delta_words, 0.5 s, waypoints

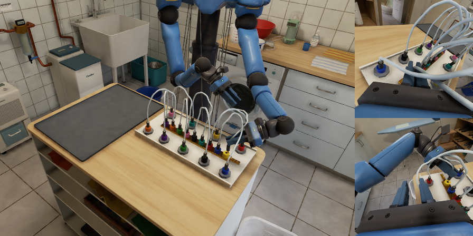R 291 621 976, 67 50 -55, -63 0 -78, 30. L 252 704 803, -91 42 1, -6 -15 99, 7. Base. Camera 820, 3 60 80, 100 -5 0

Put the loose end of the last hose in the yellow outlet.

R right 0 L left 1 down 3 tipaway 4 ccw 3 tipleft 2 close 7 B500500500
